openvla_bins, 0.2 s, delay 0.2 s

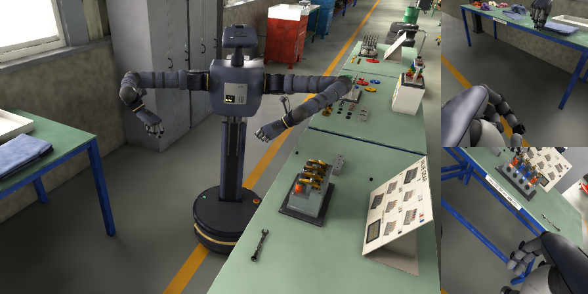R -310 -57 1479, -3 85 53, 95 19 -26, 24, tips 15 27 124, 23 66 126, 7 66 126, -10 40 66, -21 39 59. L 192 -54 1527, -38 40 84, 81 -29 51, 4, tips 17 -31 106, 19 -55 109, 7 -44 67, -10 -42 60, -21 -40 54. Base. Camera 1823, 3 -85 -53

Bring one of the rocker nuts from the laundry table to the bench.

128 128 129 128 128 128 62 128 128 128 128 128 128 128 128 128 128 128 128 128 128 128 128 128 128 128 128 128 3 128 128 128 128 128 128 128 128 128 128 128 128 128 128 128 128 128 138
